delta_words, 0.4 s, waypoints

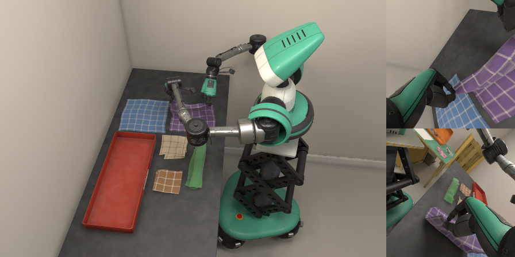R 87 1243 1326, -11 99 -3, -12 -4 -99, 0, tips 15 40 124, 16 56 124, 6 45 65, -10 42 58, -22 42 52. L -122 1241 1351, -27 96 -5, -12 -8 -99, 0, tips 14 -40 124, 17 -53 125, 6 -44 64, -10 -43 57, -22 -41 52. Base. Camera 2229, 0 74 68, 100 0 0

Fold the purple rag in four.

R right 7 down 55 away 53 tipnear 2t501504499i500496499m500500500r500500500l501500499 L right 6 down 55 away 53 tipnear 2 tipleft 2t503486495i502512495m500499499r500500500l501500500 B500500500
